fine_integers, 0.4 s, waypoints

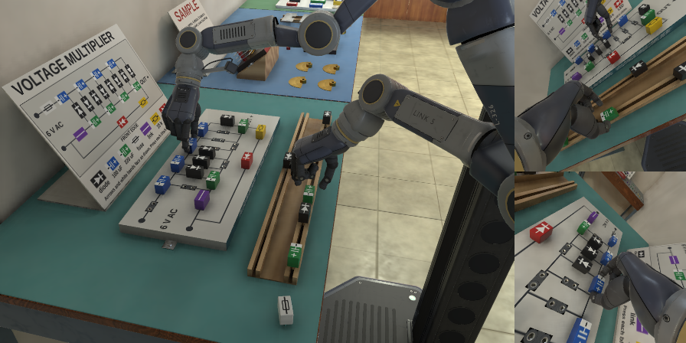R 570 -31 43, 0 0 -100, -1 100 0, 19, tips 15 23 124, 15 69 126, 6 45 63, -10 43 56, -22 42 51. L 259 92 66, 0 0 -100, -100 0 0, 21, tips 15 -22 124, 16 -72 126, 6 -43 74, -10 -41 66, -21 -39 60. Base. Camera 199 811 583, 19 -80 -57, -97 -23 0
57024,-3099,4282,118,-31413,-41,1897,1544,2297,12443,1458,6860,12557,642,4528,6278,-1008,4258,5596,-2195,4166,5110,25894,9157,6603,22259,-22166,102,2106,1535,-2171,12422,1551,-7210,12568,645,-4344,7438,-971,-4065,6642,-2103,-3877,5983,0,0,0

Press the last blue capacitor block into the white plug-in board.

57031,-3097,4184,108,-31409,-28,443,1547,2697,12343,1559,6459,12457,644,4458,6243,-1057,4210,5633,-2139,4130,5117,26016,9085,5248,22256,-22163,91,1449,1535,-2571,12422,1551,-6610,12568,628,-4364,7401,-975,-4068,6588,-2124,-3922,5947,9,-4,-1
